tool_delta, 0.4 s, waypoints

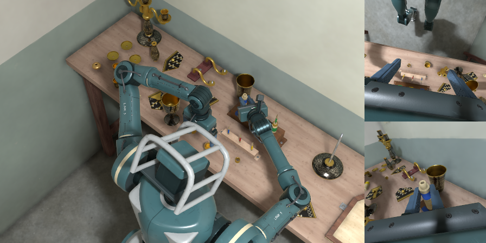R 230 1528 1199, -21 34 92, 97 -1 22, 22. L 37 1393 940, 0 100 0, -73 0 68, 110. Base. Camera 2559, -1 81 58, 100 2 0

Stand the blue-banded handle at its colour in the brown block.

R493501511500500500478 L500500500 B500500500
